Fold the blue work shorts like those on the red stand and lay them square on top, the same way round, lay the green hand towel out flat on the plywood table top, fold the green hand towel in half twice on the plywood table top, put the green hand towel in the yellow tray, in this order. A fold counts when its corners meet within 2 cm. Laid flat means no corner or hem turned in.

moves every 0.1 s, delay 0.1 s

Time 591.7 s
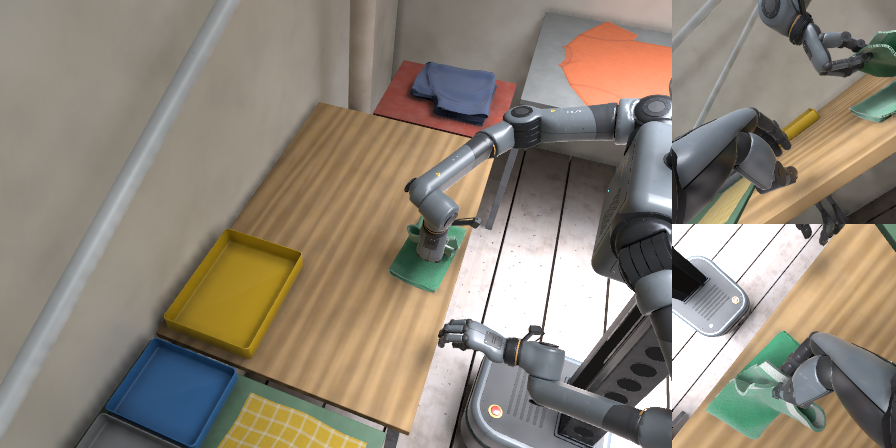C549 R568777473526566571470575441001t516534625i524551625m506553625r487548621e619712516 L570788408442577526570564469025t517474623i525432624m506432624r486433621e655719325

R495512493502501499500
R496512493501501499500
R496513493
R496513493500501499500
R496512494
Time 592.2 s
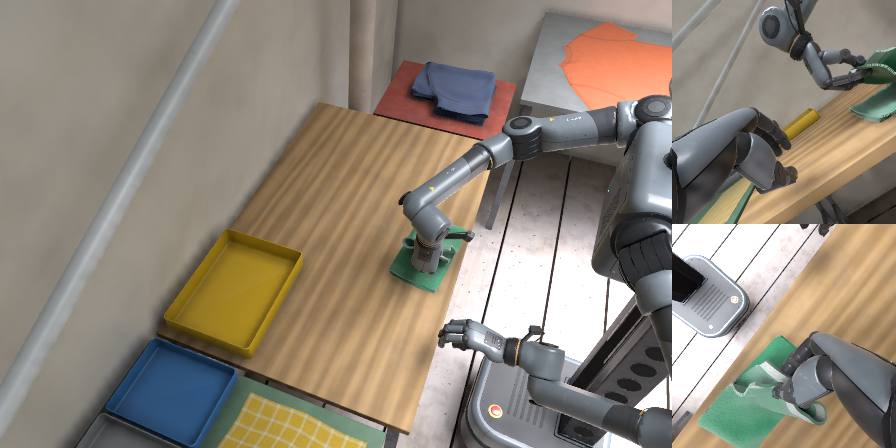C549 R565784470529563572471577444001t516534625i524551625m506553625r487548621e617714507 L570788408442577526570564469025t517474623i525432624m506432624r486433621e655719325

R496512494499501500500
R496512494499501500500
R497510495499501500500
R497508496
R498506497499500500500
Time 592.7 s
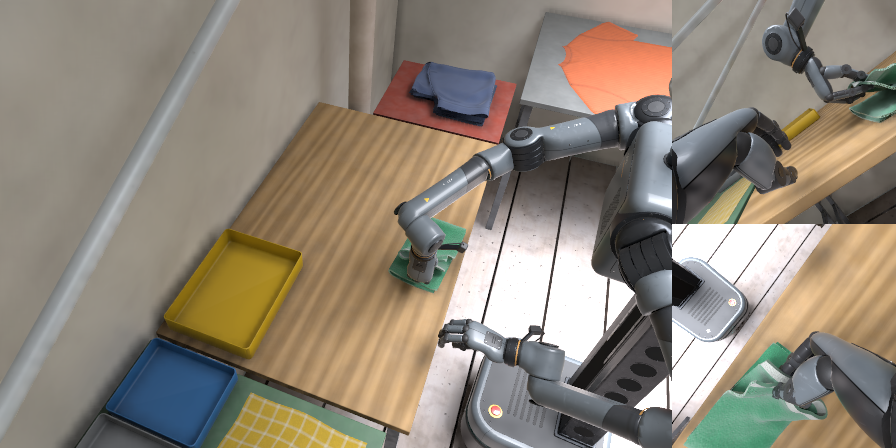C549 R563790467531564571470577444001t516534625i524551625m506553625r487548621e617716500 L570788408442577526570564469025t517474623i525432624m506432624r486433621e655719325

Re498497497
hold
hold
hold
R500502499499500500500
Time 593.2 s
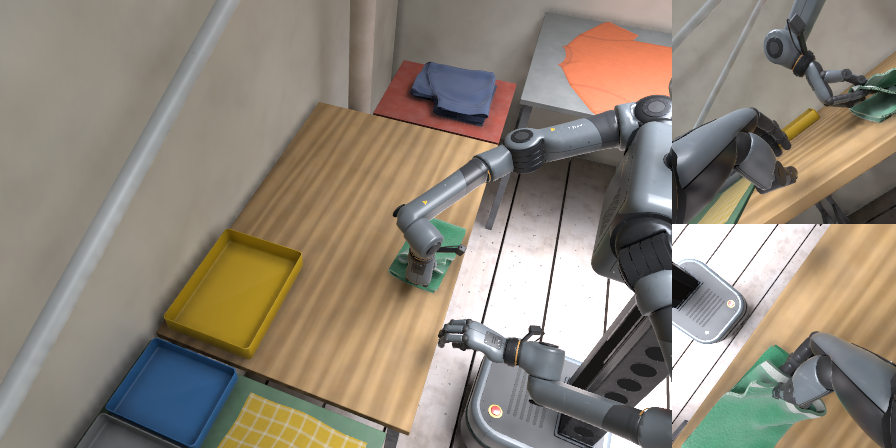C549 R563792466531564570470577443001t516534625i524551625m506553625r487548621e616716498 L570788408442577526570564469025t517474623i525432624m506432624r486433621e655720325

R499503498498501500500
R499505497498501500500e500499498
R499506497497501501500e499498499
R498507497496501501500
R498508497495501501500
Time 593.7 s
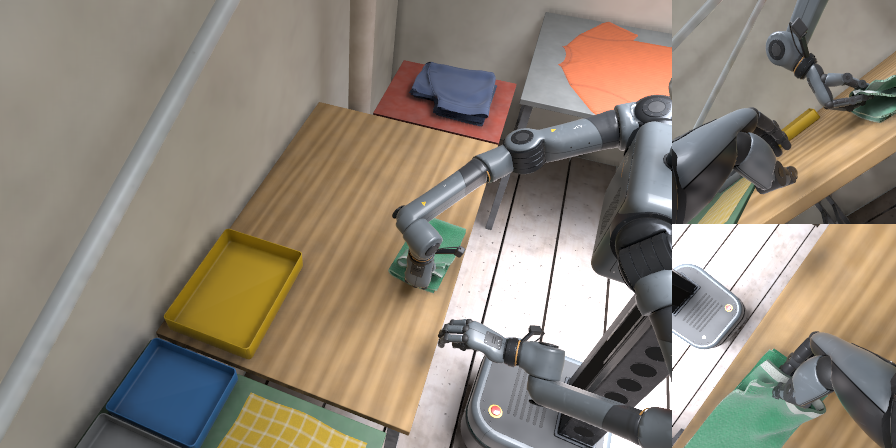C549 R562794464532567567469574440001t516534625i524551625m506553625r487548621e616716498 L570788408442577526570564469025t517474623i525432624m506432624r486433621e655719325

R499509497495501501500
R499508498496501501500
R499506499497501501500
R499504499497500501500
hold
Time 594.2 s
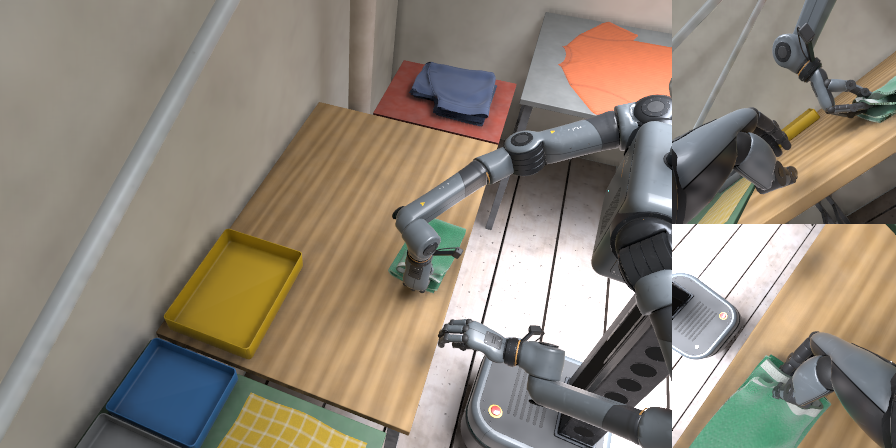C549 R561798463532573561467569436001t516534625i524551625m506553625r487548621e617718498 L570788408442577526570564469025t517474623i525432624m506432624r486433621e655719325

hold
R500500500
hold
Rt503526490
Rt495489499
Rt495487500
Rt494486499
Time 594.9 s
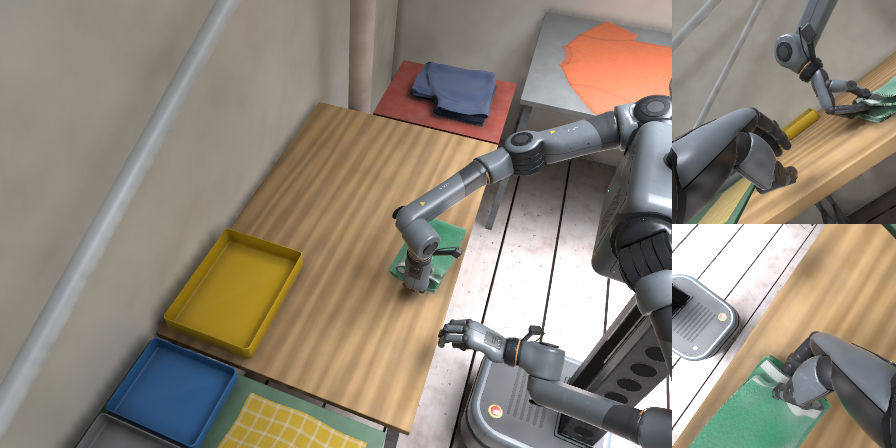C549 R561799463531573560467568435003t516532625i524549624m506552625r487548621e618719499 L570788408442577526570564469025t517474623i525432624m506432624r486433621e655719325

Rt496489499
hold
Rt499496499
hold
hold
